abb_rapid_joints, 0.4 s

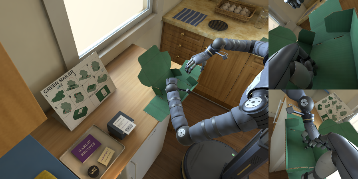R joints 33 52 -39 127 64 -62 2, 439 -118 1040, 7 15 -99, 58 80 16, 85, tips 15 -3 124, 21 97 125, 4 97 125, -13 98 122, -27 96 107. L joints 42 28 -63 89 68 -38 -24, 528 -20 905, 12 -26 -96, -38 88 -29, 0, tips 21 -44 81, 17 -49 124, 6 -43 74, -10 -40 66, -23 -39 59. Torso joints 796. Base. Camera 210 882 1957, 38 -53 -76, -81 -58 0
T_ROB_R: MoveAbsJ [32.7,51.8,-39.1,127.4,64.3,-62.0,2.4], vmax, fine, tool0;
T_ROB_R: g_MoveTo 85.3;
T_ROB_R: Set_thumb [14.9,-3.4,124.2];
T_ROB_R: Set_index [21.3,96.8,125.1];
T_ROB_R: Set_middle [4.1,96.9,125.1];
T_ROB_R: Set_ring [-12.6,97.6,121.6];
T_ROB_R: Set_little [-27.3,95.6,106.7];
T_ROB_L: MoveAbsJ [41.6,27.5,-62.7,89.4,68.1,-38.3,-24.5], vmax, fine, tool0;
T_ROB_L: g_MoveTo 0.0;
T_ROB_L: Set_thumb [21.1,-43.7,80.6];
T_ROB_L: Set_index [17.1,-48.7,124.5];
T_ROB_L: Set_middle [6.1,-43.4,74.5];
T_ROB_L: Set_ring [-9.9,-40.1,66.0];
T_ROB_L: Set_little [-22.5,-38.8,59.4];
Set_torso [795.8];
Set_base [0.0,0.0,0.0];

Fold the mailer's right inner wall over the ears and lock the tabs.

T_ROB_R: MoveAbsJ [35.5,38.8,-46.2,133.7,35.7,-85.4,37.9], vmax, fine, tool0;
T_ROB_R: g_MoveTo 85.4;
T_ROB_R: Set_thumb [15.0,-3.3,124.2];
T_ROB_R: Set_index [20.6,97.1,124.8];
T_ROB_R: Set_middle [4.2,97.2,125.0];
T_ROB_R: Set_ring [-12.4,97.2,121.6];
T_ROB_R: Set_little [-27.8,97.8,105.6];
T_ROB_L: MoveAbsJ [41.4,27.1,-63.2,88.1,68.2,-38.2,-25.2], vmax, fine, tool0;
T_ROB_L: Set_thumb [21.0,-43.8,80.6];
T_ROB_L: Set_index [16.1,-51.7,125.5];
T_ROB_L: Set_middle [6.3,-43.2,74.2];
T_ROB_L: Set_ring [-9.7,-40.2,66.4];
T_ROB_L: Set_little [-22.4,-38.8,60.0];
